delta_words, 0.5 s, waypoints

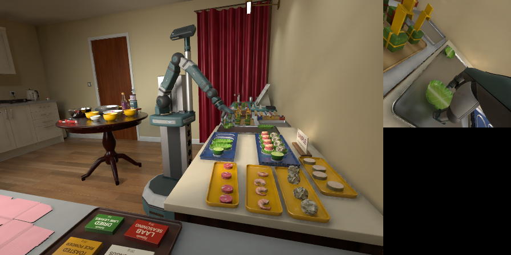R 238 283 1245, -4 99 -9, 92 0 -39, 34, tips 15 13 124, 15 81 126, 6 44 70. Base. Camera 314, -1 23 97, 100 4 0

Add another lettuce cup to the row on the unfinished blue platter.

R left 1 up 40 tipaway 0 close 15t500502500i500498500m500500500 B500500500
